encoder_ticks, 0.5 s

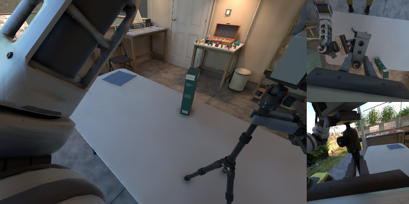R joints 37 5 -9 90 -77 95 -54, 427 1 411, -28 96 -4, 96 28 0, 12. L joints 130 1 -94 51 125 -111 45, 442 -3 588, 0 0 -100, 19 98 0, 34. Torso joints 477. Base. Camera 108 53 623, 62 49 -61, 62 -79 0
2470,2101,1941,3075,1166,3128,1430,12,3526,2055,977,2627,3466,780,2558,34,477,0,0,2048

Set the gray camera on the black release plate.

2469,2101,1942,3074,1166,3128,1429,9,3524,2047,993,2640,3464,777,1925,28,478,0,0,2048
